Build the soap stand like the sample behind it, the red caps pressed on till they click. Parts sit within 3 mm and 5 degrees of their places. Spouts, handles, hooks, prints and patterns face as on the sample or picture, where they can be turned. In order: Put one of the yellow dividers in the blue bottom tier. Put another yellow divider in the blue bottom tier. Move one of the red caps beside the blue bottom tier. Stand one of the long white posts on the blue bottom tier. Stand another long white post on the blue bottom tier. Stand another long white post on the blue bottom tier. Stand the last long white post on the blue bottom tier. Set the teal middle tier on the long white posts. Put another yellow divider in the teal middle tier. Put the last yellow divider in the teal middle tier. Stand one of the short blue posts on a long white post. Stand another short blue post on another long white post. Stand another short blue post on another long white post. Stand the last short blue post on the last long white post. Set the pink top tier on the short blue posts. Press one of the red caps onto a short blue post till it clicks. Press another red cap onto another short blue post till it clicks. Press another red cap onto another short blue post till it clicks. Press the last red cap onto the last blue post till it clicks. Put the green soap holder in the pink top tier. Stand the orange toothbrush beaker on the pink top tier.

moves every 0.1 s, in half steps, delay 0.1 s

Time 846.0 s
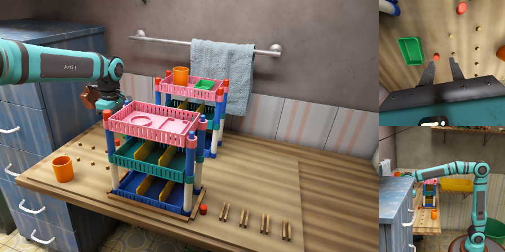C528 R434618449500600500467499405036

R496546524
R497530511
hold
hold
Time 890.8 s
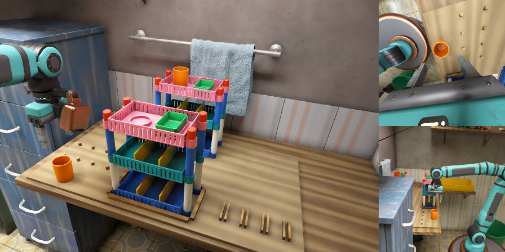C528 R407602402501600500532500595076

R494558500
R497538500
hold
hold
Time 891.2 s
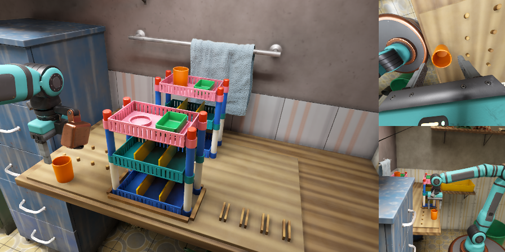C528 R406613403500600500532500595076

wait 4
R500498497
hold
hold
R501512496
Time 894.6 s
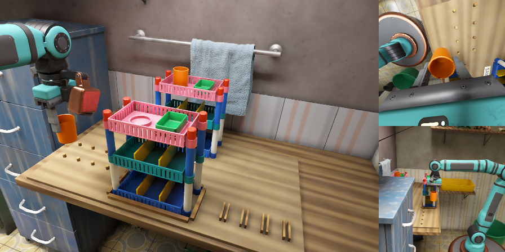C528 R416585403500600500532500595054

R596386501
R596384498
R596384492
R596388487
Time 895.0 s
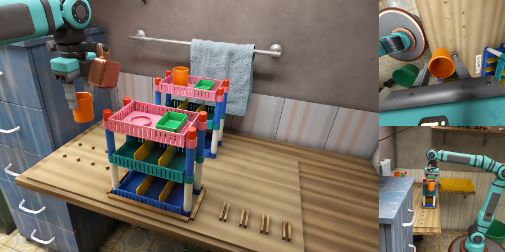C528 R431568404500600500532500595054

R605402478
R616420470
R626448463
R632474457
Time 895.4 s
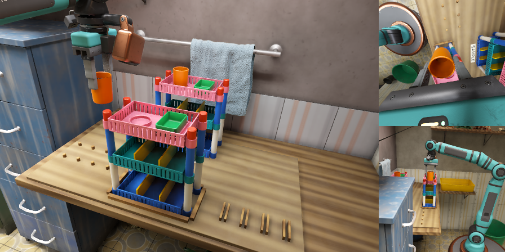C528 R447553401500600500532500595054

R622506459
R606530463
R577548472
R548556481
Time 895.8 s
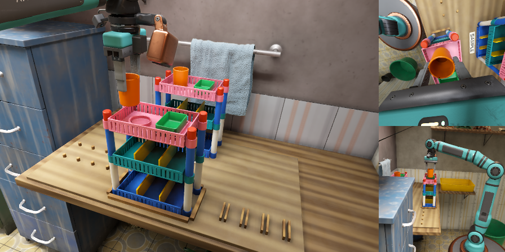C528 R466554395500600500532500595054

R524548490
R509534494
hold
hold
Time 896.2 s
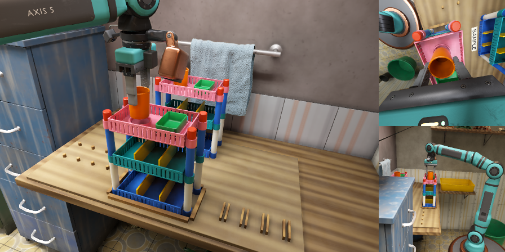C528 R470561394500600500532500595054

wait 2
R499500499
R499502499
R497506500
R497510500
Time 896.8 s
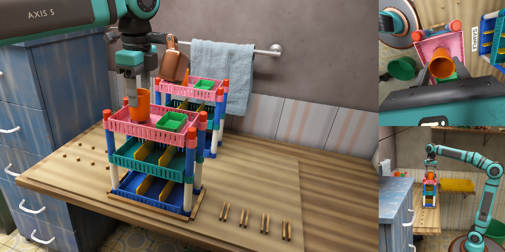C528 R470562394500600500532500595054

R497512500
R499512499
R499512499
R499512499
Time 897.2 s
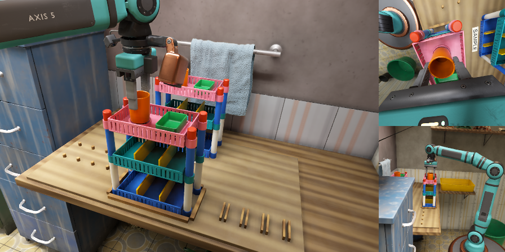C528 R470564394500600500532500595054

R499512499
R499508499
hold
hold
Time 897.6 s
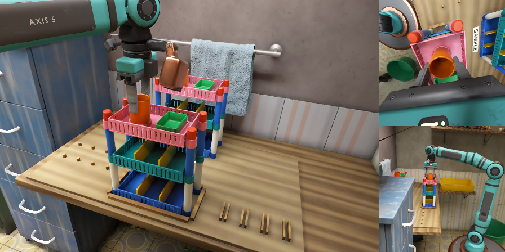C528 R470566394500600500532500595054

hold
R499498499500500500510
hold
hold
hold
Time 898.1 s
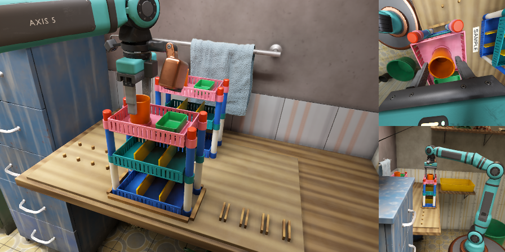C528 R470566394500600500532500595064

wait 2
R499484499
R499466499
R499440499
R497420497
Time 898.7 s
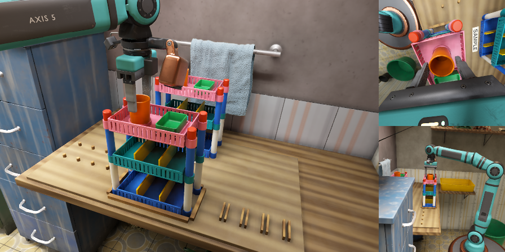C528 R470563394500600500532500595064

R499402499
R497394497500500500516
R497400497
R497414497
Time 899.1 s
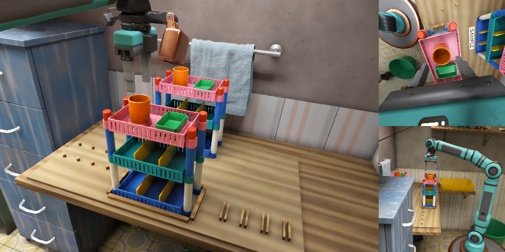C528 R470549394500600500532500595078

R499436499
R499454499
R499472499
hold
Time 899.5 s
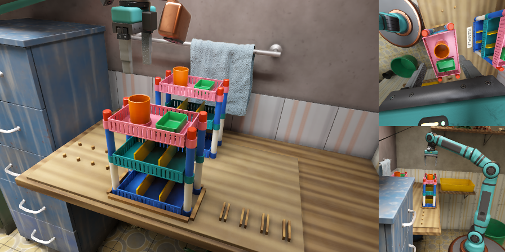C528 R470540394500600500532500595080

hold
hold
hold
hold
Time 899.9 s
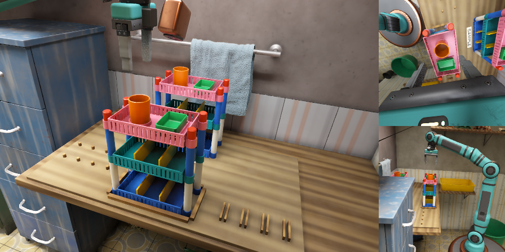C528 R470538394500600500532500595080

hold
hold
hold
hold
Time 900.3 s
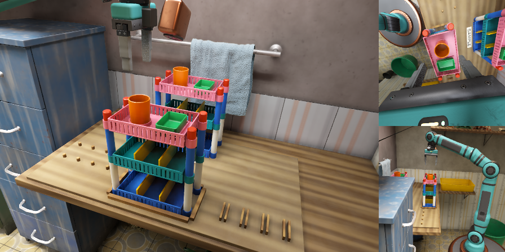C528 R470538394500600500532500595080

hold
hold
hold
hold
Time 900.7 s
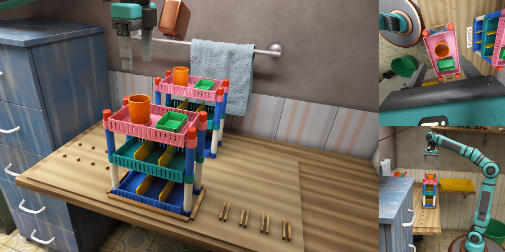C528 R470538394500600500532500595080

done
